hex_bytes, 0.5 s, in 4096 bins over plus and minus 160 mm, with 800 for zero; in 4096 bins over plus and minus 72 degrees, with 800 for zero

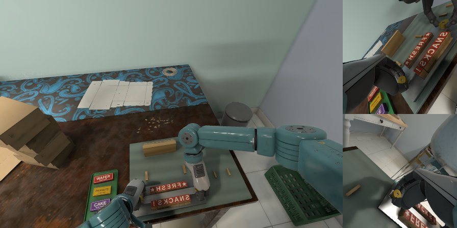R 102 621 219, 0 100 0, 21 0 -98, 20, tips 14 28 124, 24 64 125, 6 64 125. L -114 622 179, -1 100 0, -10 0 -100, 21, tips 16 -28 124, 24 -64 126, 6 -65 125. Base. Camera 1421, 0 72 70, 100 0 0

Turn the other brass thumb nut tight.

8068018097FE7FDE38F408098157FB80080080080080080080781480E7F37FBE46F498067BB7E27F78337EE8008267F0800800800
